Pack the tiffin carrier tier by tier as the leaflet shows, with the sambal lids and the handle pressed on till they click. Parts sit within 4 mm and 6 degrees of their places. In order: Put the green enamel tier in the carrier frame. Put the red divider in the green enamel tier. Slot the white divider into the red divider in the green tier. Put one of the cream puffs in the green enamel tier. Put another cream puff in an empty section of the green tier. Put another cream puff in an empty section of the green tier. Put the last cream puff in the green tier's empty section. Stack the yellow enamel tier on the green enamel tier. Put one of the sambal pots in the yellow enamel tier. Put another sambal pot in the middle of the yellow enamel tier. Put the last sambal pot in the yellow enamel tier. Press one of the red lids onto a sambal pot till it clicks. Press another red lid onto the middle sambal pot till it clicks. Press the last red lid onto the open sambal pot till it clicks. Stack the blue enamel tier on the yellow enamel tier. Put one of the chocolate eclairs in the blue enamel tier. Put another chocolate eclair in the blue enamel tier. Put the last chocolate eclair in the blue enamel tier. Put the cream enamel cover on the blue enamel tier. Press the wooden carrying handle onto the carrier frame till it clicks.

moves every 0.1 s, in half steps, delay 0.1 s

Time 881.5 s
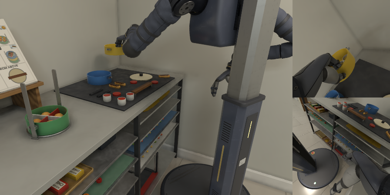C522 R615611533515592464403521513096t515488623i521606624m504606625r487607622l472604602e690537503 L460558615478593530555537425000t516461625i522445626m504448624r487447622l472439610e481541504

L482414429500498500500
L478434412500496500500
L476450401500496500500
L474468393499496502500e458496413
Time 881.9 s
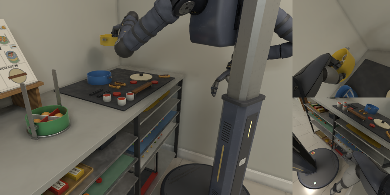C522 R615611533515592464403521513096t515488623i521606624m504606625r487607622l472604602e690537503 L456543598477593529557537427000t516461625i522445626m504448624r488448622l473440609e473540492

L474478390499496502500t500480493r500502499l499500500
L472488389499496502500
L472492389499496502500
L473494387500496500500
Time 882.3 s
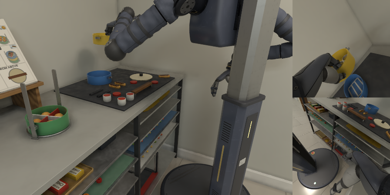C522 R615611533515592464403521513096t515488623i521606624m504606625r487607622l472604602e690537503 L450540574475593528558537428000t516461625i522445626m504448624r487448622l472440609e466539470

L473496387500496500500
L473496387499496502500
L472494389499496502500
L474494400499496502500e494430380
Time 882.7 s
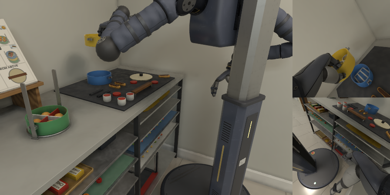C522 R615611533515592464403521513096t515488623i521606624m504606625r487607622l472604602e690537503 L445539551474593527560537429000t516461625i522444626m504448624r487448622l472439609e464531444

L478494409500496500500
L481494419500496500500e511430405
L484494425e532472425
L485494428499498502500e552526441
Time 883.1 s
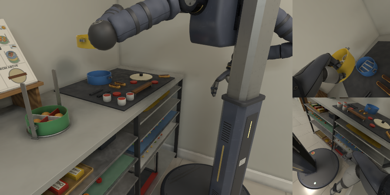C522 R615611533515592464403521513096t515488623i521606624m504606625r487607622l472604602e690537503 L441538533474593527562537431000t516461625i522444626m504448624r487448622l472439609e467519423

L480494420499496502500e570554447
L475494405t499480492r501503499l500501500e582554443
L472494392499496502500
L472494384499494502500
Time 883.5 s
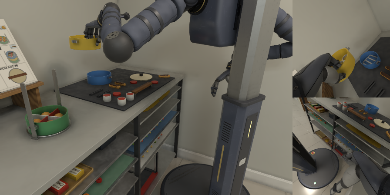C522 R615611533515592464403521513096t515488623i521606624m504606625r487607622l472604602e690537503 L437537517474593526563537431000t515461625i522444626m504448624r488447622l472439609e478527414

L474494386
L473494387499496502500
L472494389499494502500
L472494389
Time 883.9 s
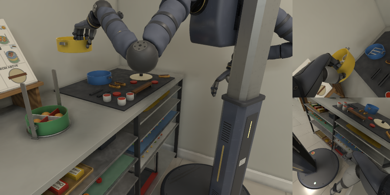C522 R615611533515592464403521513096t515488623i521606624m504606625r487607622l472604602e690537503 L431536492473593524565536433000t515461625i522444626m504448624r488448622l472439609e497532403

L475494388499496502500
L475494388499496502500
L474494390499496502500e543516497
L474498390499496502500e532522506
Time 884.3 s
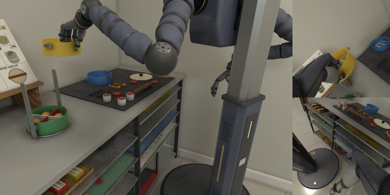C522 R615611533515592464403521513096t515488623i521606624m504606625r487607622l472604602e690537503 L425535465472593522567536435000t515461625i522444626m504448624r488448622l472439609e512533398

L474506393499496502500
L474516393499496502500
L476528397499496502500
L479542410501496503500
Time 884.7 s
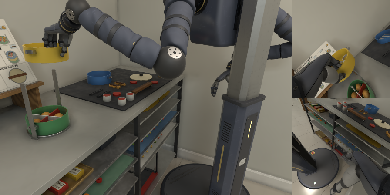C522 R615611533515592464403521513096t515488623i521606624m504606625r487607622l472604602e690537503 L419539442471593521568536436000t515461625i522444626m504448624r488448622l472439609e517535398

L485552431
L491556459499498502500
L494550480
L500536493
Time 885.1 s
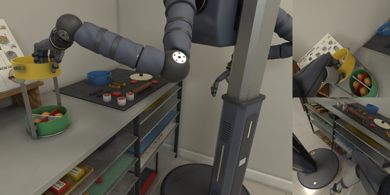C522 R615611533515592464403521513096t515488623i521606624m504606625r487607622l472604602e690537503 L416550432470593521569536437000t515461625i522444626m504448624r488448622l472439609e520539400

L501522498
hold
L502502501
L502498501
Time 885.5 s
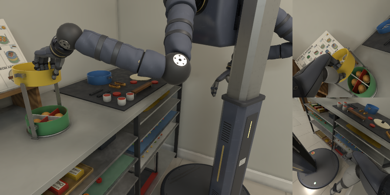C522 R615611533515592464403521513096t515488623i521606624m504606625r487607622l472604602e690537503 L416554432470593520569536437000t515461625i522444626m504448624r488448622l472439609e521540400

hold
hold
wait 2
L501502503499500497500
L502506504499502494500
